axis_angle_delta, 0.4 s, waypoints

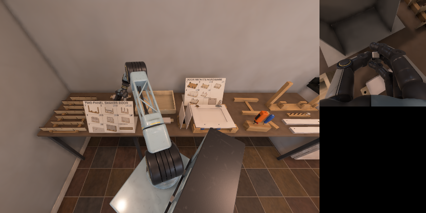R 767 -290 102, -2 63 -77, 100 4 0, 11, tips 0 -13 174, 30 0 175, 0 22 179, -30 -2 173. Base. Head -56 47. Camera -16 137 934, 38 -56 -73, -83 -56 0

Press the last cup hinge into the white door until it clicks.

position: 0.0 0.0 0.4; rotation: 0.68 0.55 0.49 0.1; gripper: 0.0; thumb: 0.0 2.5 -1.4; index: 0.0 -0.8 -0.4; middle: 0.0 -2.9 -1.2; ring: 0.0 -0.6 -0.2
base: 0.0 0.0 0.0
head: 0.1 0.0
